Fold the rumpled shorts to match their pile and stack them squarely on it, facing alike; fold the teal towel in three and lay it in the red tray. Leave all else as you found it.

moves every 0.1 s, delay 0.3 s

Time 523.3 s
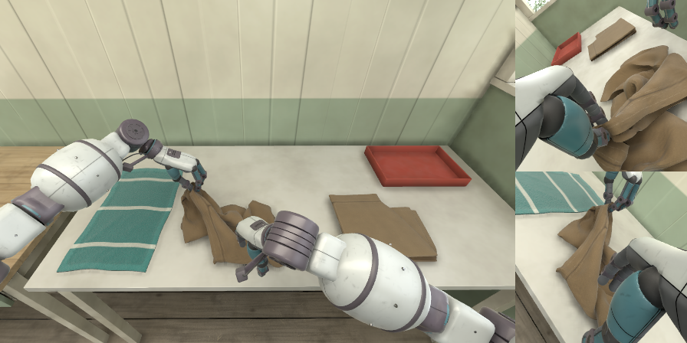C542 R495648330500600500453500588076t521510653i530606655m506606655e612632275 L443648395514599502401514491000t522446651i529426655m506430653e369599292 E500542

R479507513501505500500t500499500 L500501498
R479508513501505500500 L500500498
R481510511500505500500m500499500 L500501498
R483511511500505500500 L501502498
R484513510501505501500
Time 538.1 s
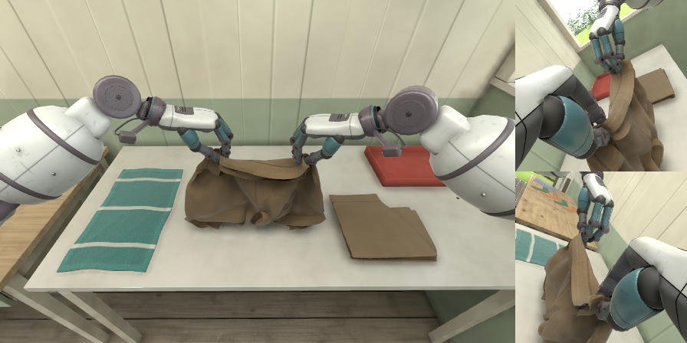C542 R529595368471595514415468542000t517553651i526569654m506571655e646587280 L474594372531594510410533471000t522446651i529426655m506430653e359590286 E500542

R501476520502500503500 L500476513501497497500
R501475521502501502500 L500477515501497497500
R501476522502502503500e492492514 L499477517502497497500
R501477523502502503500 L499479518502497497500
R500477523502502503500 L499477519502497497500
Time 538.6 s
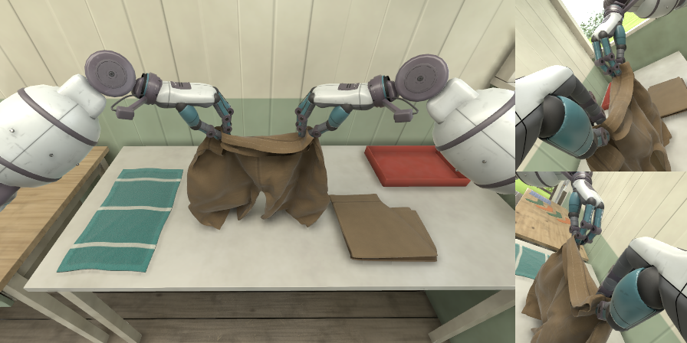C542 R530582379465592516417462540000t517553651i526569654m506571655e642586287 L475581379536592514414538467000t522446651i529426655m506430653e362587291 E500542

R500477524502502503500 L500478521502497497500
R501478525502502503500 L500478523502497497500
R501478526503502502500 L500478525502497497500
R501479527503502502500 L499479526502497497500
R500478527502502503500 L499479527502497497500
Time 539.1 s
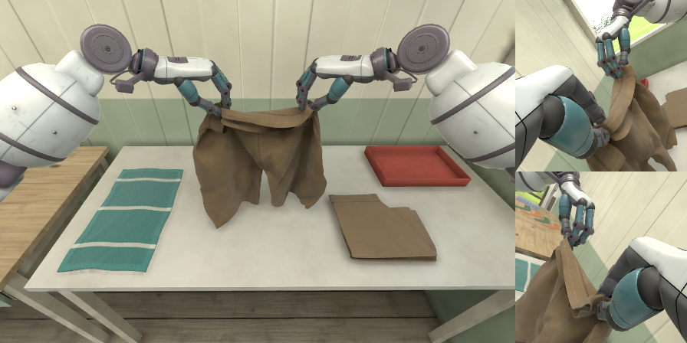C542 R531570392461590519420456541000t517553651i526569654m506571655e637583295 L475569389540590518418544464000t522446651i529426655m506430653e365585297 E500542

R501479528502502503500 L499479528502497497500
R501480528502502503500 L500479530502497497500e513489516
R501481529502503503500 L500480531502497497500e513488516
R501480530502503503500 L500480533502496497500
R501481530502502503500 L499480533502496497500
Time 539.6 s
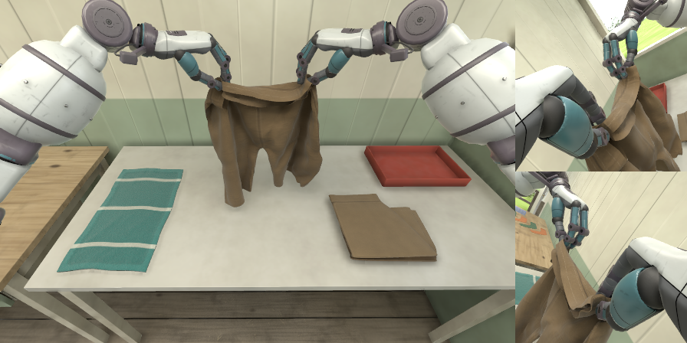C542 R531558406457587523424451542000t517553651i526569654m506571655e630579304 L475558403543587522422549461000t522446651i529426655m506430653e372581305 E500542

R501481531503502503500e484487517 L499480534502497497500
R500483531503502502500 L499481535502497497500
R500484528502502502500 L500483533502497497500
R501487525502502502500 L500485529502497498500
R501490519 L500490522502497499500
